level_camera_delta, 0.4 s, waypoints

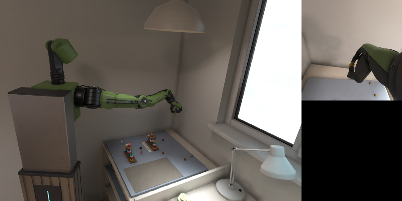R 254 606 1422, 1 99 14, 99 -2 12, 3, tips 17 33 106, 18 59 108, 6 44 66, -10 42 58. Base. Camera 1624, 2 33 94, 100 -7 0

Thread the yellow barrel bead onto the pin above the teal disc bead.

R499399500500500500497t500502499i500497499m500500500r500500500 B500500500
